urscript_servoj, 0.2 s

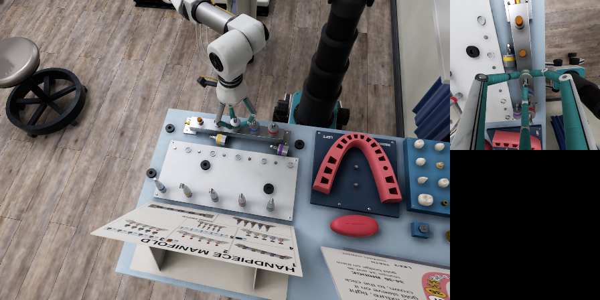R joints 21 54 -37 128 57 -101 -93, 423 -288 58, 0 0 -100, -82 57 0, 26, tips 0 -17 198, 18 8 199, -18 11 199. Torso joints 491. Base. Camera 905 -146 868, -42 -17 -89, -22 97 -8
servoj([0.3728, 0.9494, -0.6506, 2.2256, 0.9918, -1.7694, -1.6242])
rq_move(217)
set_thumb([0.000, -0.017, 0.198])
set_index([0.018, 0.008, 0.199])
set_middle([-0.018, 0.011, 0.199])
set_torso([0.491])
set_base([0.000, 0.000, 0.0000])

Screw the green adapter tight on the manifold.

servoj([0.3470, 0.9251, -0.6139, 2.2235, 0.9757, -1.7933, -1.0219])
rq_move(239)
set_thumb([0.000, -0.003, 0.194])
set_index([-0.006, -0.001, 0.190])
set_middle([0.001, -0.001, 0.192])
set_base([0.000, 0.000, 0.0002])
